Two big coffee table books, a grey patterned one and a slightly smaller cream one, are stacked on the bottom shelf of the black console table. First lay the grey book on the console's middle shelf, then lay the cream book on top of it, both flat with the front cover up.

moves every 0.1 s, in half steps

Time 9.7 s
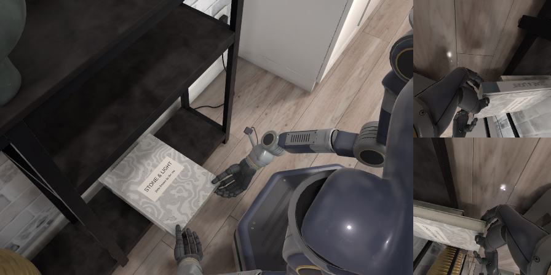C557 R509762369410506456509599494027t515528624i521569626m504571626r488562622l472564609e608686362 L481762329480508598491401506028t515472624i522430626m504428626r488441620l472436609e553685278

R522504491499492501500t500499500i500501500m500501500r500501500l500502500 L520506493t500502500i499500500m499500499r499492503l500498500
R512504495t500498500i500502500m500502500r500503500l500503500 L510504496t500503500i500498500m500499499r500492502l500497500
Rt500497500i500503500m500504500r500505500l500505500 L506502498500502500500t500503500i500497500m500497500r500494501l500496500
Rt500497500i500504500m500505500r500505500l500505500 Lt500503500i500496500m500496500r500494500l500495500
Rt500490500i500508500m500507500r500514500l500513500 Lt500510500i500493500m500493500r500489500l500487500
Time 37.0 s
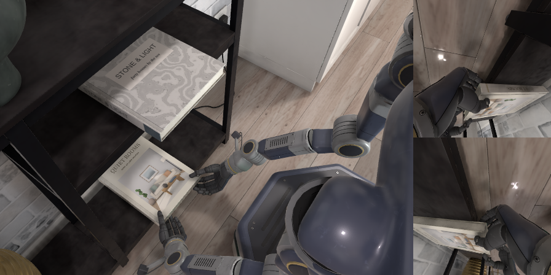C557 R490770378402507482509599494025t515527625i521566626m504567625r488567622l472567609e595691371 L464770343465509593492401506025t515473624i521434626m504433626r487432622l473432609e541691281

Rt501512496i500494498m500498499r500498499l500498500 Lt501494498i500504498m500501499r500502499l500505500
R499498501t503527490i499488495m500495497r500496499 Lt502480493i499510496m500504498r500504499
Rt503527489i499487495m500493497 Lt504468486i499518493m501508496r501506498
Rt503525491i499486496m500492497r500497499l500499500 Lt504467485i499519493m501510496
Rt503529488i499483495m500490497r501495499l500498500 L501498499t504466485i499521492m501512496l500502500
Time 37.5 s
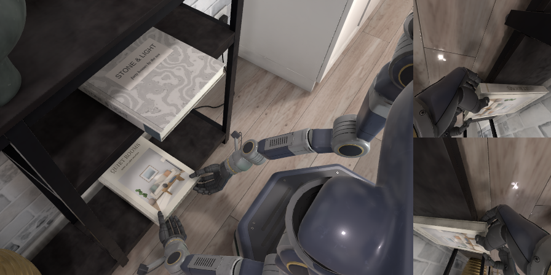C557 R490770378402507482508599494022t515529624i521565625m504567625r487566622l473565609e595690371 L464770343465509593492400506021t515470623i521435625m504433625r488432622l473437609e541691281

R506496498500500500500t504533486i499482494 L504496496
R510492494500496500500t504534485i499481493m501489496r501495499 L510492491
R524490484499488501500t504535485i500479493m501487496l500498500 L524490482501506499500
R535492477497480503500 L536490474503512497500
R546494470497474503500 L543494464503516497500
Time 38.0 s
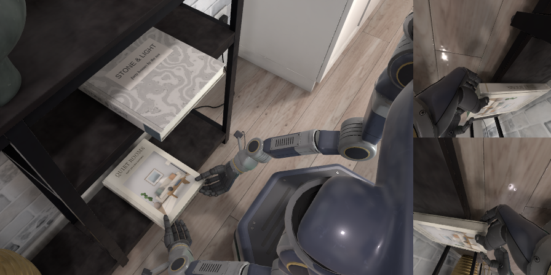C557 R495769375404507473509599494021t515530624i522565625m505567626r488564622l473562609e600691368 L469769340469509595492401506021t515470623i520435625m504433625r488432622l473439609e545691279

R549496468497472503500 L546494462501518499500
R547500469497472503500 L546498465501518499500
R541504471497476503500t502527490i498483495m500490496 L542502469503514500500t503475491i500517495m500509497r500506498
R530506479497482503500t501509498i499494499m500496499r500501500 L530504479503508500500t501491498i500506499m500503499r500502499
R518506487499488501500t500499500i500501500m500501500r500504501l500501500 L519506488501504499500t500501500i500499500m500499500r500499500l500499500
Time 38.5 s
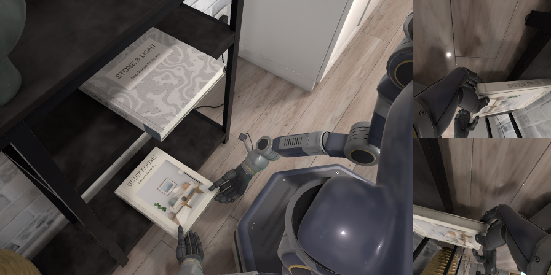C557 R506770367412505453509599494022t515530624i522566626m505568627r488561621l473562609e604691365 L481770331481508598492401506022t515470624i521434626m504432626r487432622l473439609e551690277

Rt501498500i500502500m500502500r500506501l500503500 L507502496t500502500i499498500m500498500r500498500l500497500
Rt500497499i500503499m500503499r500506501l500504500 Lt500503500i499497500m500497500r500497500l500496500
Rt500496499i500504499m500504499r500506500l500505500 Lt500504500i500497500m500497500r500495500l500495500
R500500500t499489500i500509500m500507499r500509500l500512500 Lt500510500i500492499m500493499r500493500l500486500
Rt499491500i499507500m500505499l500512500 Li501494499m500495499r500495500l500489500
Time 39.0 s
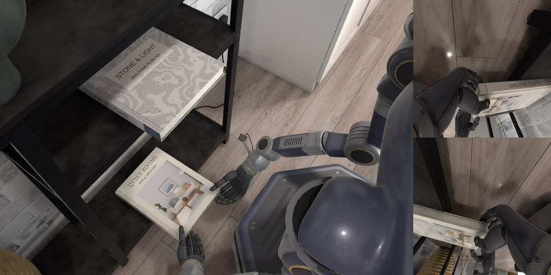C557 R507770366413505450509599494033t516524623i522572625m505573626r488571622l473569609e604691365 L482770331482507598492401506033t515476624i520429626m505427626r487426622l473431609e551690277

Rt500494501i499504500 Li501496500r500498499l500491500
Rm499500500r499502500 Lt500502501
Rt500500501
Ll499499500
R499500501
hold
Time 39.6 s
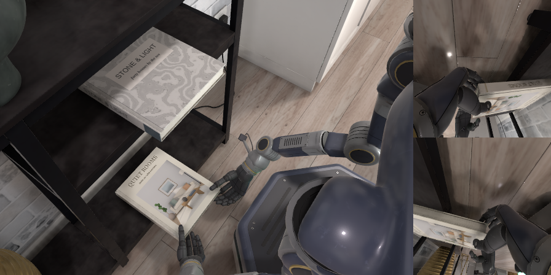C557 R507770366413505450509599494043t515518625i521576625m504576625r487576622l473577609e603691366 L482770331482508598492401506043t515482625i521425625m504424625r487424621l473422609e551690277

hold
R500498500
hold
R494498505501502501500 L493500504501504501500
R484500515504504504500 L480500510503508503500
R467500526505506506500 L462500520505514506500
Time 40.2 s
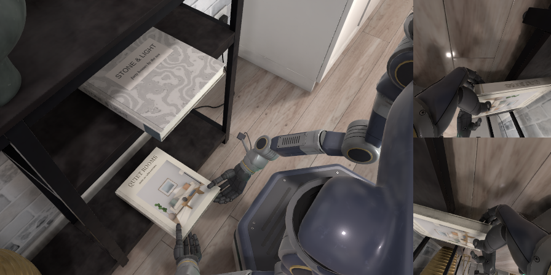C557 R505770368412504452507600495043t515518625i521576625m504576625r487576622l473577609e602691367 L480770332485506599493400505043t515482625i521425625m504424625r487424621l472422609e547691279

R452500537508510509500 L446502532508522509500
R448500541508514509500 L438500536508522509500
R454500535505516506500 L446498532505516506500
R464500526504514504500 L460498525503508503500
R476500516501512501500 L474498515500504503500
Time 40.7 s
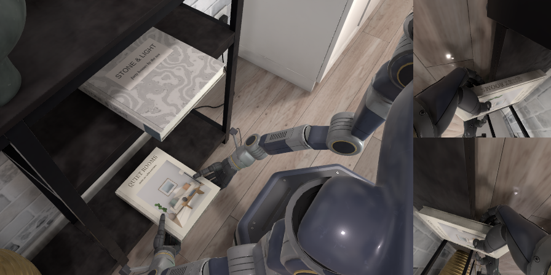C557 R493770377407500462500600500043t515518625i521576625m504576625r487576622l473578609e593690372 L467770340500500600499400500043t515482625i521425625m504424625r487424621l472422609e524689287

R487500509500508500500 L487498509
hold
hold
hold
Rt500506500i500495500m500495500r500495500l500495500 Lt500494500i500505500m500505500r500504500l500504500
hold
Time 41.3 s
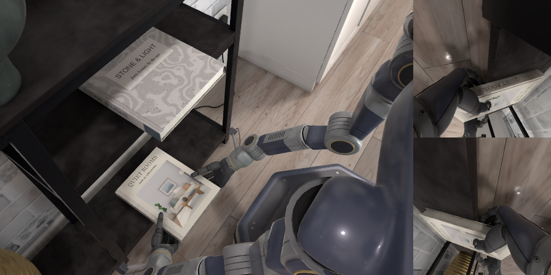C557 R491770379406500466500600500041t515519625i521575625m504575626r487575622l473577609e591690373 L465770341501500600500400500041t515481625i521425626m504425625r487425621l472422609e522688288

Rt500506500i500495500m500494500r500495500l500495500 Lt500494500i500505500m500505500r500504500l500504500
R500498500t500505500i500495500m500494500r500495500l500495500 Lt500495500i500505500m499505500r500504500l500504500
Rt500505500i500495500m500494500r500495500l500495500 Lt500495500i500505500m499505500r500504500l500505500
Rt500505500i500495500m500494500r500495500l500495500 Lt500495500i500506500m500505500r500504500l500505500
Rt500506500i500495500m500499500r500495500l500495500 Lt500495500i500501500m500502500r500504500l500505500
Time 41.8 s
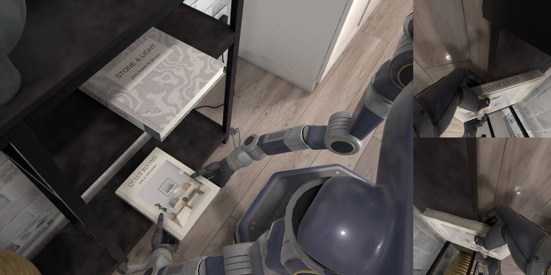C557 R491770379406500466500600500025t515527625i521567625m504566626r487567622l473568609e591690373 L465770341500500600500400500025t515473625i521433626m504432626r487431621l472430609e522688288

Rt500502499i500499500m500498499r500494500l500494500 Lt500494498i500504499m500502499r500507500l500507500
Rt501516495i499493498m500495498r501497499 Lt501480493i499511497m500506498
Rt503529488i499486495m501491496r501495498l500499500 Lt503467486i499519494m501510496r501504499l500503499
Rt504539483i499481493m501489496r501493498l500498500 Lt504463483i499521493m501511496r501506498l501503499
Rt504537483r500494498 Li499521492
Ri499481493m500488496 Lm500511496
Rl501496499 Ll500502500
hold
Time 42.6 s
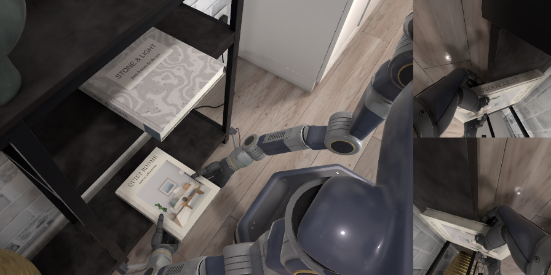C557 R491770379406500465500600501021t515529624i520565625m504565626r487565622l473565609e591690372 L465770341500500600501400500021t515470624i520434625m504434625r488434622l472434609e522688288

hold
R501496499500500503500 L501496499503500500500
R501492499502500506500 L501492499504500504500
R503486497505500509500 L503486497508498509500
R504480499508500515500 L504480496511498512500l501503499
